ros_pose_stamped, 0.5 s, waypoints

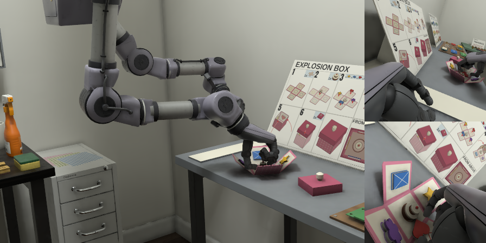R 399 -296 17, 4 -21 -98, 100 -6 5, 19, tips 16 23 108, 23 70 109, 5 44 75, -11 40 66, -27 37 60. L 482 54 73, -54 -54 -64, -69 73 -4, 0, tips 15 -35 124, 21 -58 126, 5 -43 75, -11 -40 66, -27 -38 60. Base. Camera -297 -1403 478, 37 90 -24, 92 -39 -5
right_pose: {position: {x: 0.3993, y: -0.2959, z: 0.0168}, orientation: {x: 0.725, y: 0.680, z: -0.059, w: 0.090}}
right_gripper: {position: 0.0192}
right_thumb: {thumb_x: 0.0157, thumb_y: 0.0227, thumb_z: 0.1082}
right_index: {index_x: 0.0230, index_y: 0.0702, index_z: 0.1092}
right_middle: {middle_x: 0.0050, middle_y: 0.0436, middle_z: 0.0748}
right_ring: {ring_x: -0.0113, ring_y: 0.0400, ring_z: 0.0663}
right_little: {little_x: -0.0270, little_y: 0.0374, little_z: 0.0601}
left_pose: {position: {x: 0.4818, y: 0.0539, z: 0.0728}, orientation: {x: 0.328, y: -0.845, z: 0.172, w: 0.387}}
left_gripper: {position: 0.0003}
left_thumb: {thumb_x: 0.0154, thumb_y: -0.0352, thumb_z: 0.1243}
left_index: {index_x: 0.0214, index_y: -0.0576, index_z: 0.1255}
left_middle: {middle_x: 0.0050, middle_y: -0.0433, middle_z: 0.0746}
left_ring: {ring_x: -0.0113, ring_y: -0.0404, ring_z: 0.0660}
left_little: {little_x: -0.0271, little_y: -0.0377, little_z: 0.0596}
base: {forward: 0.0000, left: 0.0000, turn_left: 0.000}

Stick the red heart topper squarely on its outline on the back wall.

right_pose: {position: {x: 0.3997, y: -0.2965, z: 0.0057}, orientation: {x: 0.725, y: 0.680, z: -0.059, w: 0.091}}
right_gripper: {position: 0.0190}
right_index: {index_x: 0.0229, index_y: 0.0704, index_z: 0.1092}
right_middle: {middle_x: 0.0050, middle_y: 0.0443, middle_z: 0.0742}
right_ring: {ring_x: -0.0113, ring_y: 0.0400, ring_z: 0.0665}
right_little: {little_x: -0.0270, little_y: 0.0367, little_z: 0.0595}
left_pose: {position: {x: 0.4820, y: 0.0538, z: 0.0729}, orientation: {x: 0.328, y: -0.844, z: 0.173, w: 0.387}}
left_gripper: {position: 0.0006}
left_thumb: {thumb_x: 0.0153, thumb_y: -0.0351, thumb_z: 0.1246}
left_index: {index_x: 0.0212, index_y: -0.0577, index_z: 0.1260}
left_middle: {middle_x: 0.0050, middle_y: -0.0437, middle_z: 0.0746}
left_ring: {ring_x: -0.0112, ring_y: -0.0403, ring_z: 0.0654}
left_little: {little_x: -0.0269, little_y: -0.0377, little_z: 0.0589}
base: {forward: 0.0000, left: -0.0002, turn_left: 0.000}
